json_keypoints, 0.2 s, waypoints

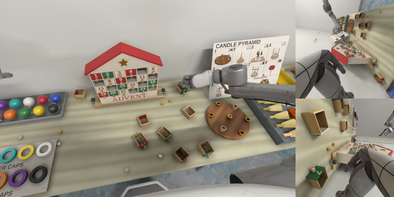R 615 -314 104, 78 21 -59, -27 96 0, 34, tips 13 16 134, 16 86 135, 7 47 80, -11 43 71. L 537 397 340, 68 -10 -72, 12 99 -3, 34, tips 13 -16 134, 16 -85 136, 7 -47 80, -11 -43 71. Base. Camera 127 -13 659, 59 -11 -80, -18 -98 0
{"right": {"points": [521.9, -339.5, 175.4, 622.3, -339.9, 104.4, 607.9, -287.6, 104.4], "thumb": [12.9, 15.7, 133.8], "index": [16.2, 85.6, 135.2], "middle": [7.0, 46.6, 80.3], "ring": [-10.9, 43.5, 71.0]}, "left": {"points": [455.1, 409.4, 427.0, 540.2, 424.1, 339.5, 533.7, 370.0, 340.9], "thumb": [12.9, -15.7, 134.0], "index": [16.0, -85.3, 135.8], "middle": [7.1, -47.4, 79.9], "ring": [-10.7, -43.3, 71.3]}, "base": [0.0, 0.0, 0.000]}

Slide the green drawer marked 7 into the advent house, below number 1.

{"right": {"points": [521.8, -340.0, 175.7, 623.0, -341.8, 105.1, 607.6, -286.6, 104.9], "thumb": [12.9, 13.7, 133.8], "index": [16.2, 88.6, 135.2], "middle": [7.1, 46.6, 80.4], "ring": [-10.9, 43.7, 70.7]}, "left": {"points": [454.8, 409.3, 427.2, 540.0, 424.0, 339.6, 533.4, 369.9, 341.1], "thumb": [13.1, -15.4, 134.0], "middle": [7.1, -47.4, 80.0], "ring": [-10.3, -43.9, 71.3]}}
